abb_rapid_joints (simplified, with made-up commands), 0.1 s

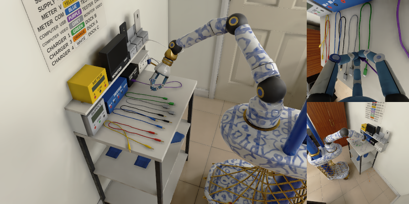R joints 52 57 47 88 3 41 92, 626 -60 885, 31 56 -77, -36 -68 -64, 2, tips 0 -7 143, 10 3 146, -9 2 145. Torso joints 513. Base. Camera 180 912 1749, 31 -67 -67, -92 -38 -4
MoveAbsJ [52.1,56.9,46.7,87.8,3.3,41.1,92.3], v10, fine, tool0;
g_MoveTo 1.8;
Set_thumb [0.0,-6.8,143.2];
Set_index [10.5,3.5,146.2];
Set_middle [-8.5,2.2,145.3];
Set_torso [513.1];
Set_base [0.0,0.0,0.0];

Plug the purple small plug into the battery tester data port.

MoveAbsJ [50.3,58.3,45.9,81.9,-1.8,54.5,84.4], v300, fine, tool0;
g_MoveTo 0.0;
Set_thumb [0.0,-6.8,143.4];
Set_index [2.5,1.5,141.4];
Set_middle [-0.9,0.4,141.7];
